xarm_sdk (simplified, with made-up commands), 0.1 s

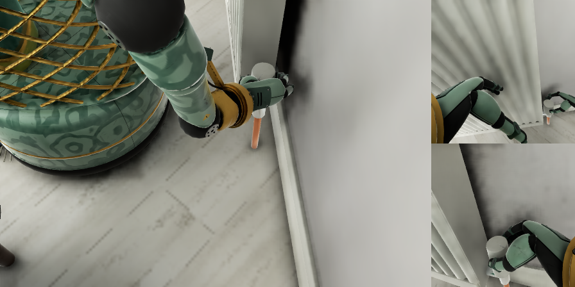R 387 -147 239, 7 79 -61, 100 -10 -1, 36, tips 12 15 105, 18 63 106, 3 63 106. L 289 -15 483, 11 -36 -93, -93 -36 3, 81, tips 13 10 103, 18 -89 104, 3 -89 105. Camera 289 -577 766, 1 50 -86, 100 -6 -2
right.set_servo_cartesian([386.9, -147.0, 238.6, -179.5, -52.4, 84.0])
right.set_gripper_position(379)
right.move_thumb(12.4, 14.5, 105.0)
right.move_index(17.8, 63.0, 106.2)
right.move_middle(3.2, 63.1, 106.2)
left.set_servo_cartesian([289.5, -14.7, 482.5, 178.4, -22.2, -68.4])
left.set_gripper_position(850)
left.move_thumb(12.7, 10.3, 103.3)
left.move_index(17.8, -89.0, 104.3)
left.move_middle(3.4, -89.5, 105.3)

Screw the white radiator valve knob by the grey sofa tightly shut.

right.set_servo_cartesian([386.1, -146.8, 238.0, -179.4, -52.2, 81.6])
right.set_gripper_position(213)
right.move_thumb(14.9, 37.6, 98.4)
right.move_index(17.2, 50.7, 102.6)
right.move_middle(3.7, 57.3, 103.1)
left.set_servo_cartesian([289.4, -14.6, 482.3, 178.4, -22.2, -68.4])
